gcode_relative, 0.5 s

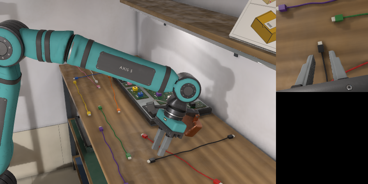R 469 -469 42, -39 13 -91, 33 94 0, 30. Base. Camera -136 -1011 616, 63 66 -41, 72 -69 -1

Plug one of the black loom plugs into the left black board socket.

G91 G1 X-8.0 Y2.3 Z-16.7 A0.1 B-0.1 C-0.2 S29.8
